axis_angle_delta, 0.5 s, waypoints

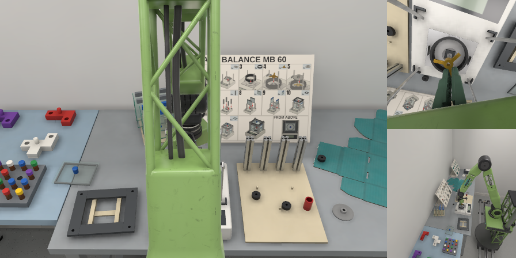R 560 -4 109, 0 0 -100, -47 88 0, 5. Base. Camera -127 -14 814, 77 0 -64, -1 -100 -1

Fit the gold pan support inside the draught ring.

position: 0.0 0.0 -1.3; gripper: 0.0
base: 0.0 0.0 0.0
